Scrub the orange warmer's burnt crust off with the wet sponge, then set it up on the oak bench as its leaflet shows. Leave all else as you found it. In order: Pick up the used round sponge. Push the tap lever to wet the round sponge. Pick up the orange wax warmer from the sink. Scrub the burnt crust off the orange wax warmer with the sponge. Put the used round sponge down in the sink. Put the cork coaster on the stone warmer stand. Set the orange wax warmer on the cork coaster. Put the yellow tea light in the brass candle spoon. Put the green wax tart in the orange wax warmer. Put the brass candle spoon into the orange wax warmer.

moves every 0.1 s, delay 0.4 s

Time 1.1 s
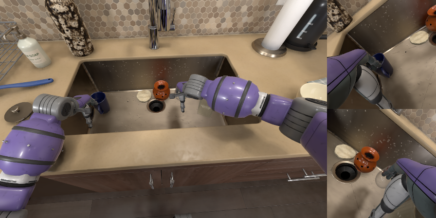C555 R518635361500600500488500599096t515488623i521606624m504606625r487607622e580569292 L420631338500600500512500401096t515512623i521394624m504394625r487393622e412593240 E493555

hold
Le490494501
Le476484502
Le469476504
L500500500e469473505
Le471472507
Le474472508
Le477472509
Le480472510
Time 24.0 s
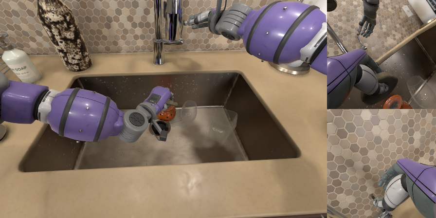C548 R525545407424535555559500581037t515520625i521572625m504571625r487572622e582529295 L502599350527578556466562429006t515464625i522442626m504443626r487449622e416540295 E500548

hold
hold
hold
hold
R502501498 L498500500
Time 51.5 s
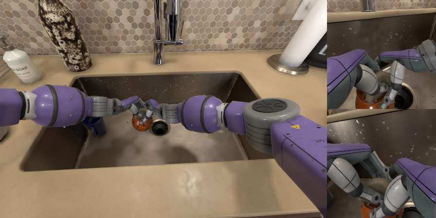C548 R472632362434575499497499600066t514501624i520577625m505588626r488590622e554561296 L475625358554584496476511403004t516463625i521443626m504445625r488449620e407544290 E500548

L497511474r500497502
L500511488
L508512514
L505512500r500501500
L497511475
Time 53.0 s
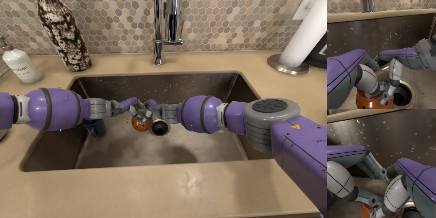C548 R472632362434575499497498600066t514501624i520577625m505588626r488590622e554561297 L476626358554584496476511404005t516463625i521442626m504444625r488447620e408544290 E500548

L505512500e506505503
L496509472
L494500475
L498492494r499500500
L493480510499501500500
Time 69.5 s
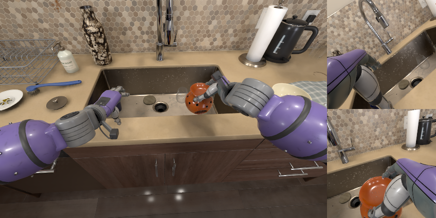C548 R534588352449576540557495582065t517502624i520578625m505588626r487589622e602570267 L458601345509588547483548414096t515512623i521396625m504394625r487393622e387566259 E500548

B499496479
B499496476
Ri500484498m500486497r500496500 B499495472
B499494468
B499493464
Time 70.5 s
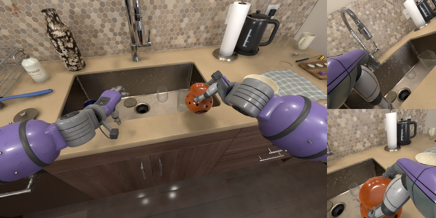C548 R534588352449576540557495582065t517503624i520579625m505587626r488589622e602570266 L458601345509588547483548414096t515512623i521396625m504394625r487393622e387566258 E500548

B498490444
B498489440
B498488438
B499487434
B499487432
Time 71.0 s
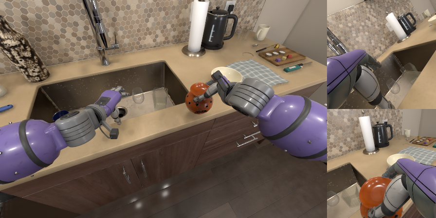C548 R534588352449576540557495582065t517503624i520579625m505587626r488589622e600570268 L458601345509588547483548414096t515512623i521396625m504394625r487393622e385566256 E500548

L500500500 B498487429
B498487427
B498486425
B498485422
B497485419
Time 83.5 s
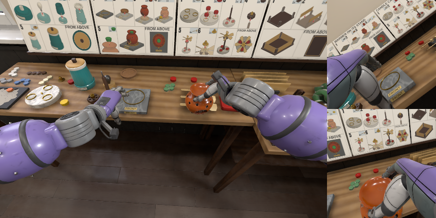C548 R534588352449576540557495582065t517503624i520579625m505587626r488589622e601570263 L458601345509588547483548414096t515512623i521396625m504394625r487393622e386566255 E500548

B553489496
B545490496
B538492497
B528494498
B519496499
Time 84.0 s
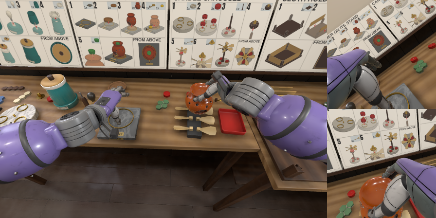C548 R534588352449576540557495582065t517503624i520579625m505587626r488589622e601570265 L458602345509588547483548414096t515512623i521396625m504394625r487393622e386566258 E500548

B510498499
hold
hold
hold
hold
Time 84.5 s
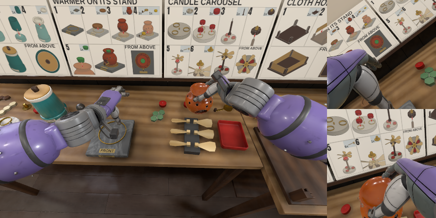C548 R534588352449576540557495582065t517503624i520579625m505587626r488589622e601570265 L458602345509588547483548414096t515512623i521396625m504394625r487393622e386566257 E500548

hold
hold
Lt500502499i500496498
Lt500508497i500488495m500494497r500497498
Lt498516492i500481489m500486492r500491495
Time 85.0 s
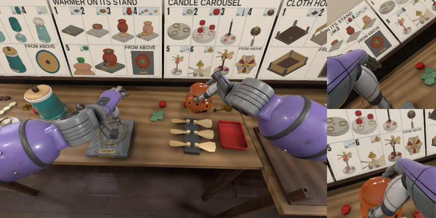C548 R534588352449576540557495582065t517503624i520579625m505587626r488589622e602570266 L458601345509588547483548414096t515512623i521396625m504394625r487393622e387566258 E500548

Lt499520487i500477484m500481487r500482488
Lt501516487i500484487m500482486r500480486
Lt500509491i500490490
Lt500504495i500496495r500492493
hold
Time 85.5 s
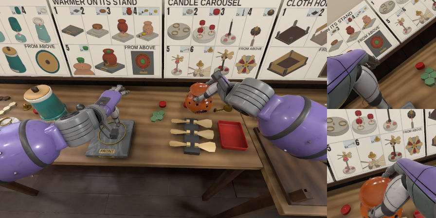C548 R534588352449576540557495582065t517503624i520579625m505587626r488589622e602570266 L458601345509588547483548414096t514527616i521379617m504381618r487385617e387566258 E500548

Lt501501499
hold
Le497489507
Le495480512
Le495477513
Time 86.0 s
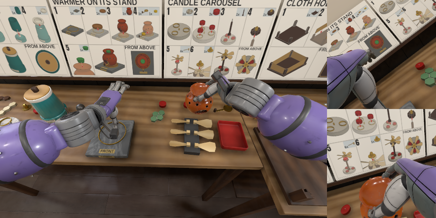C548 R534588352449576540557495582065t517503624i520579625m505587626r488589622e602570266 L458601345509588547483548414096t515536606i521370607m504370609r487369605e387566258 E500548

Le497478512
Le498479512
Le499479512
Le499480512
Le500479513
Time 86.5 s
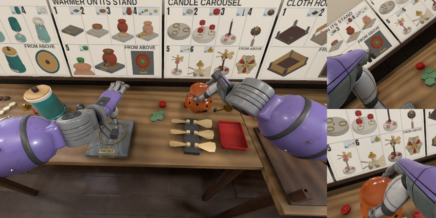C548 R534588352449576540557495582065t517503624i520579625m505587626r488589622e602570266 L458601345509588547483548414096t515536606i521370607m504370609r487369605e385557263 E500548

Le501479513
Le503479513
Le504479513
Le505478513
Le507477514
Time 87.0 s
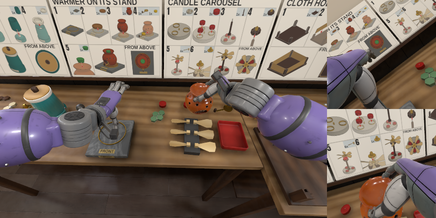C548 R534588352449576540557495582065t517503624i520579625m505587626r488589622e602570266 L458601345509588547483548414096t515536606i521370607m504370609r487369605e384548268 E500548

Le508477514
Le506484510
hold
hold
hold
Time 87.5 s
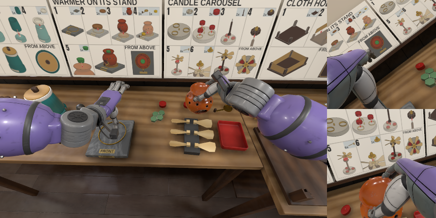C548 R534588352449576540557495582065t517503624i520579625m505587626r488589622e602570266 L458601345509588547483548414096t515536606i521370607m504370609r487369605e387535277 E500548

hold
hold
hold
hold
hold
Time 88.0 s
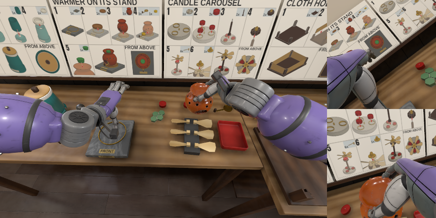C548 R534588352449576540557495582065t517503624i520579625m505587626r488589622e602570266 L458601345509588547483548414096t515536606i521370607m504370609r487369605e388533278 E500548

hold
hold
hold
hold
hold
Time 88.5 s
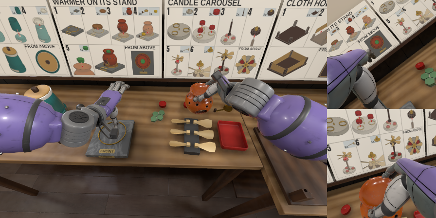C548 R534588352449576540557495582065t517503624i520579625m505587626r488589622e602570266 L458601345509588547483548414096t515536606i521370607m504370609r487369605e388533278 E500548

hold
hold
hold
hold
hold
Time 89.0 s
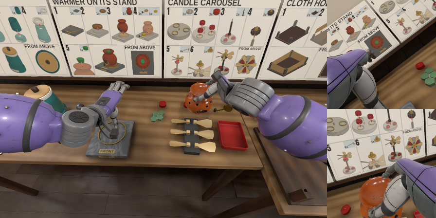C548 R534588352449576540557495582065t517503624i520579625m505587626r488589622e602570266 L458601345509588547483548414096t515536606i521370607m504370609r487369605e388533278 E500548

hold
hold
hold
hold
hold
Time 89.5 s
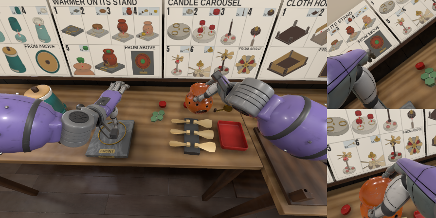C548 R534588352449576540557495582065t517503624i520579625m505587626r488589622e602570266 L458601345509588547483548414096t515536606i521370607m504370609r487369605e388533278 E500548

hold
hold
hold
hold
hold
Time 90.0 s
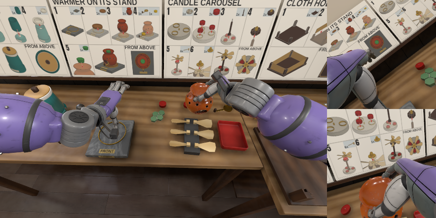C548 R534588352449576540557495582065t517503624i520579625m505587626r488589622e602570266 L458601345509588547483548414096t515536606i521370607m504370609r487369605e388533278 E500548

hold
hold
hold
hold
hold
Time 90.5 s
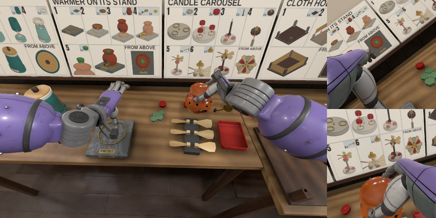C548 R534588352449576540557495582065t517503624i520579625m505587626r488589622e602570266 L458601345509588547483548414096t515536606i521370607m504370609r487369605e388533278 E500548

hold
hold
hold
hold
hold
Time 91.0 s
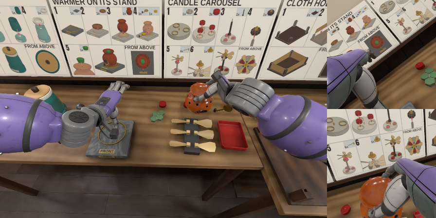C548 R534588352449576540557495582065t517503624i520579625m505587626r488589622e602570266 L458601345509588547483548414096t515536606i521370607m504370609r487369605e388533278 E500548

hold
hold
hold
hold
hold
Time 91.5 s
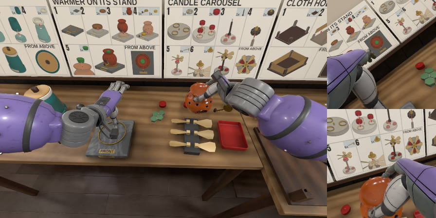C548 R534588352449576540557495582065t517503624i520579625m505587626r488589622e602570266 L458601345509588547483548414096t515536606i521370607m504370609r487369605e388533278 E500548

hold
hold
hold
Ri500483497m499487498
hold
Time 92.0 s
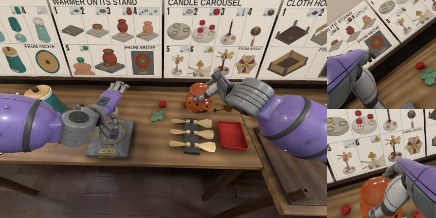C548 R534588352449576540557495582065t517503624i520579625m505587626r488589622e602570266 L458601345509588547483548414096t515536606i521370607m504370609r487369605e388533278 E500548

hold
hold
hold
hold
hold
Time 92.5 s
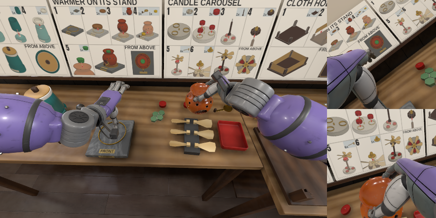C548 R534588352449576540557495582065t517503624i520578625m504587626r487589622e602570266 L458601345509588547483548414096t515536606i521370607m504370609r487369605e388533278 E500548

hold
hold
hold
hold
hold
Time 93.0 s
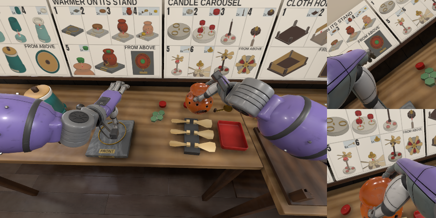C548 R534588352449576540557495582065t517503624i520578625m504587626r488589622e602570266 L458601345509588547483548414096t515536606i521370607m504370609r487369605e388533278 E500548

hold
hold
hold
hold
hold
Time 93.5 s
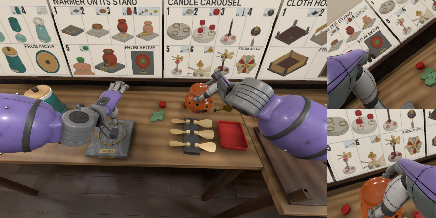C548 R534588352449576540557495582065t517503624i520578625m504587626r488589622e602570266 L458601345509588547483548414096t515536606i521370607m504370609r487369605e388533278 E500548

hold
hold
Rt498531497i501483497m500487498
hold
hold
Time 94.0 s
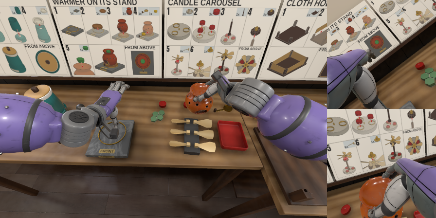C548 R534588352449576540557495582065t517503624i520578625m504587626r488589622e602570266 L458601345509588547483548414096t515536606i521370607m504370609r487369605e388533278 E500548

hold
hold
hold
hold
L495505506496495499500t500499501i500501501r500501501
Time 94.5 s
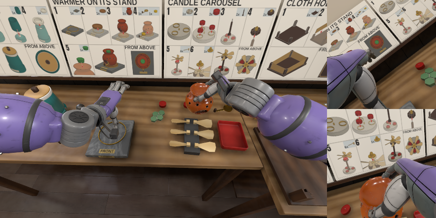C548 R534588352449576540557495582065t516502624i520578625m505587626r488589622e602570266 L458601345509588547483548414096t515536606i521370607m504370609r487369605e388533278 E500548

L490511513493490499500e505506506
Rt500532497r499496500 L487515518491487499500e508507509
L485518519489485499500
L485516521489485499500
L484518521488484499500
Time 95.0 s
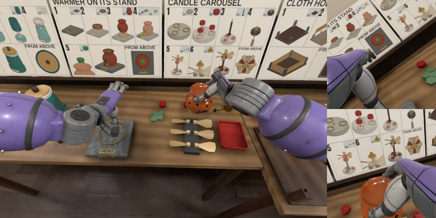C548 R534588352449576540557495582065t516502624i520578625m505587626r488589622e602570266 L456603348507590543489544411096t516536607i521371608m504370609r487370605e389534279 E500548

L484518521489484498500
L484517520489485498500
L483518521489485499500e520500517
L482519525489484499500e523501518
L479521533490485499500e527506519
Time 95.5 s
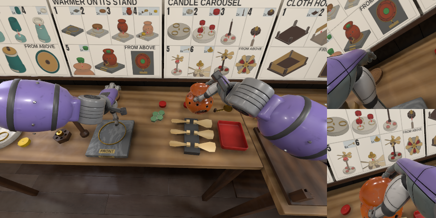C548 R534588352449576540557495582065t517502624i520578625m505587626r487589622e602570266 L447613358500597525516524404096t516535607i521371608m504370609r487370606e396535286 E500548

L477523538491488499500
L480518535494492500500
L485514528497495500500
L492507516
hold
